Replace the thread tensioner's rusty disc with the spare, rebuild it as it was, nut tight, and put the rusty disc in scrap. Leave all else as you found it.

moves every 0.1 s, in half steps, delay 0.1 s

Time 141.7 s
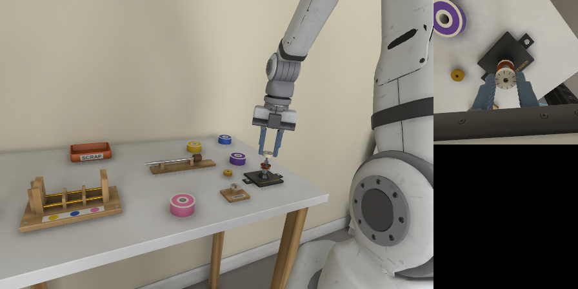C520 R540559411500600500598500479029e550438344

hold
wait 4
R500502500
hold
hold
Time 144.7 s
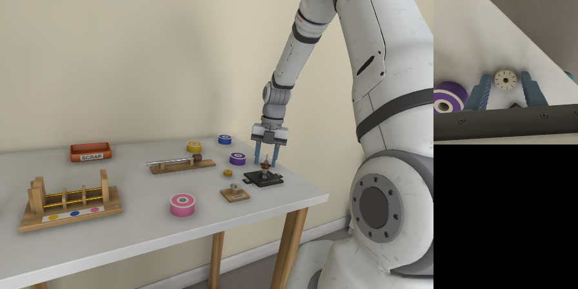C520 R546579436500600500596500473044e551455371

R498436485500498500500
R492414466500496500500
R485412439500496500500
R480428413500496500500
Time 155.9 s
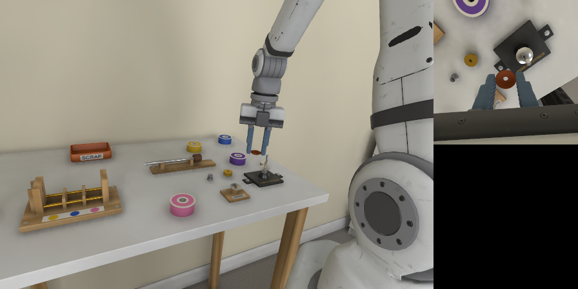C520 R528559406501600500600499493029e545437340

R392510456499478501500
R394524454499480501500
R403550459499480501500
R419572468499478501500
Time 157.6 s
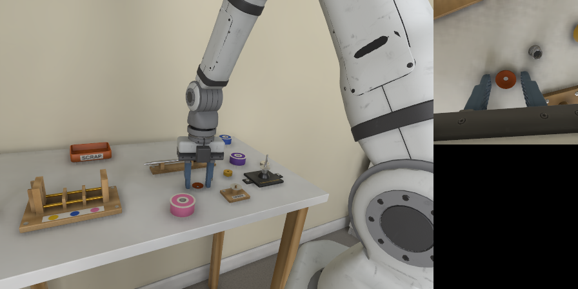C520 R493579392500600500597500526043e524445348

R508454497500504500500
R518452495500510500500
R543466487500512500500
R567484479500512500500
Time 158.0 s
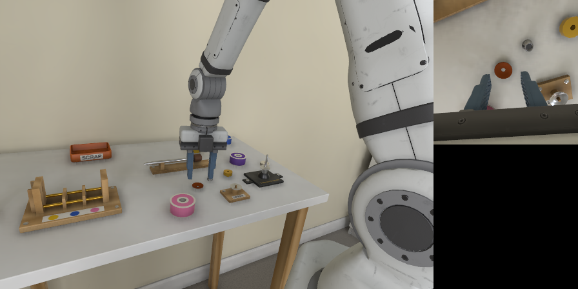C520 R495571391500600500597500523043e529441342

R583496472500512500500
R586500472500512500500
R568500477499510499500
R543500487499510499500
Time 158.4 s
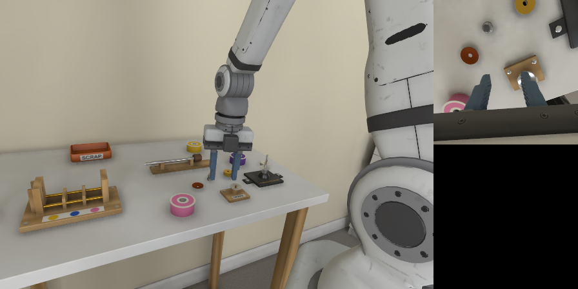C520 R509569387500600500599500515043e538436337

R519500493
hold
hold
hold
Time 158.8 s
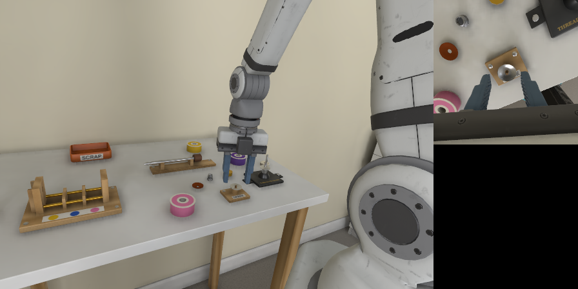C520 R517569384500600500600500509043e540435335

R502510504500502500500
R503520505
R503522505
R501518501
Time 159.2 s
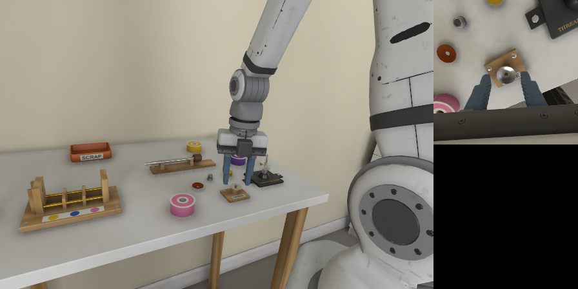C520 R517571385500600500600500509043e540436337

hold
hold
hold
R500500500500500500482
hold
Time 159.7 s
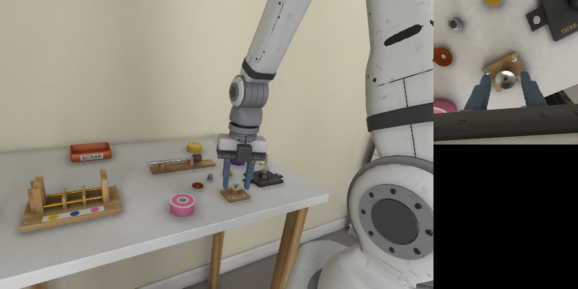C520 R517574385500600500600500509043e539437339

hold
hold
hold
hold
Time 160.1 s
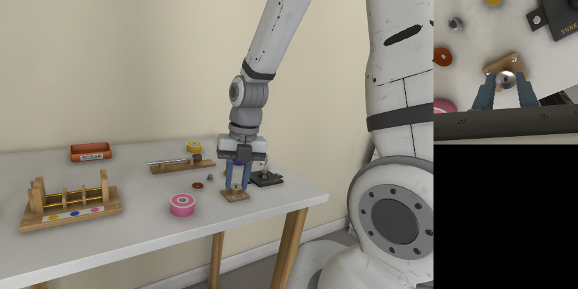C520 R517574385500600500600500509029e539437339

R500492500
R500480500500500500493
R503460503500504500504
R507438507500510500500
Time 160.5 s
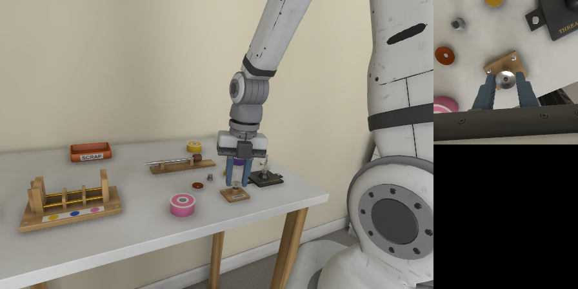C520 R517571385500600500600500508029e540436338

R518434522500514500500
R535448539500516500500
R550470561500516500500
R563488574501516499500
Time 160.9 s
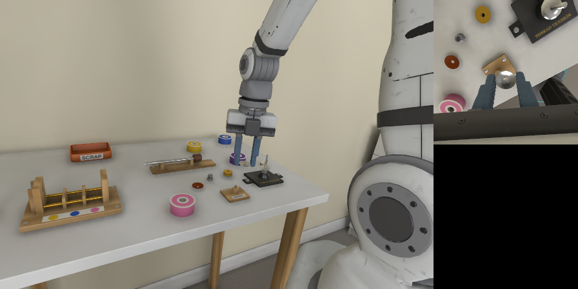C520 R523559391499600500600501498029e545433330

R568500577501516499500
R565502574500516500500
R553500560500516500500
R536500540500516497500
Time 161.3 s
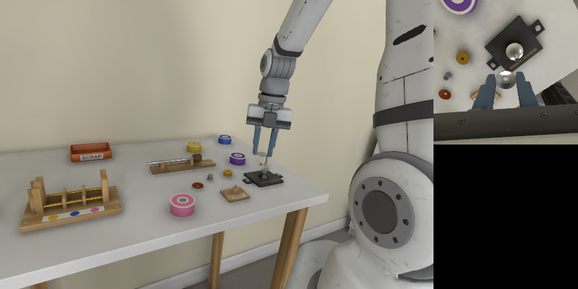C520 R535558405499600500599501487029e548436339

R520500523501512499500
hold
hold
hold
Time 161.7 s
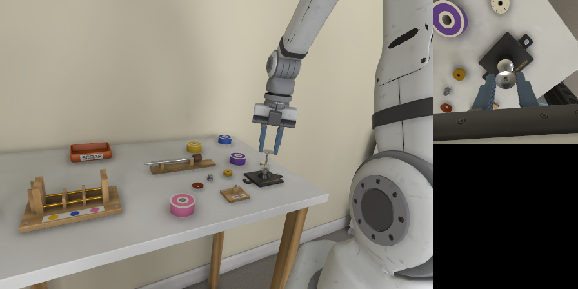C520 R540558411500600500598500479029e550437343

R500500500
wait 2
R500504500
R500508500
R500510500
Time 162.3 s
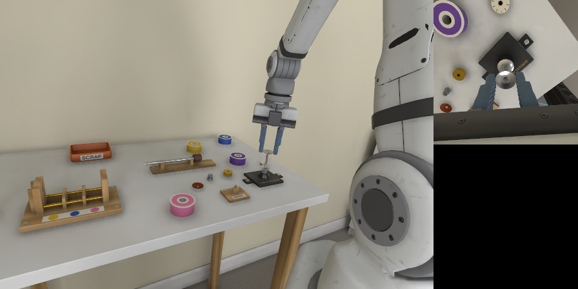C520 R540559411500600500598500479029e550437343

R499514499
R499520499
R500528500
R500534500
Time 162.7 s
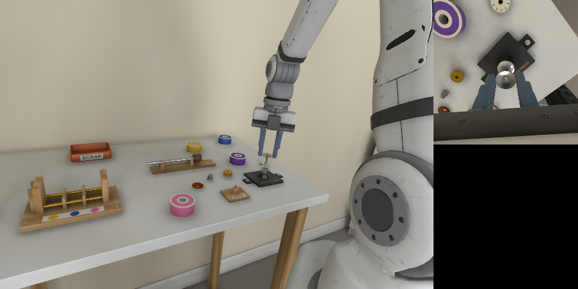C520 R540562411500600500598500479029e550438345

R501532499
R500524500
R500514500
hold
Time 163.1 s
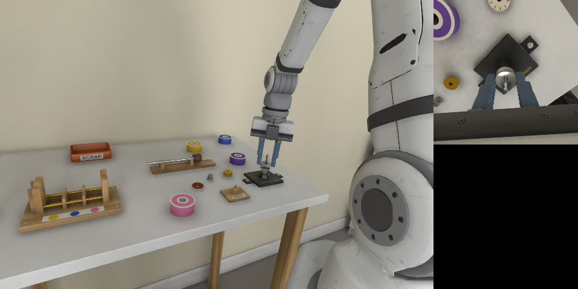C520 R540568411500600500598500479029e549441349

hold
hold
R500500500500500500513
hold
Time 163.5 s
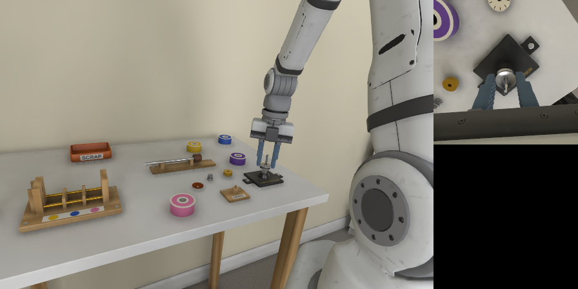C520 R540569411500600500598500479029e549441350

hold
hold
hold
hold
R500492500
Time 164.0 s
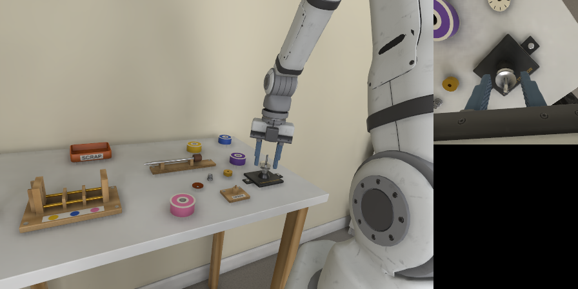C520 R540569411500600500598500479042e549441350

R500478500
R500460500500496500500
R500446500500490500500
R489448498500486500500
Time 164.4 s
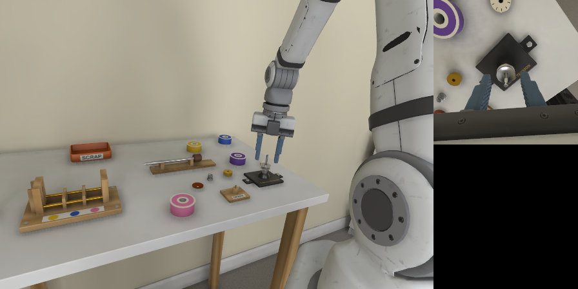C520 R540565411500600500598500480042e549439347

R471466493500484500500
R447486491499484499500
R421496486499484499500
R402510480500484500500
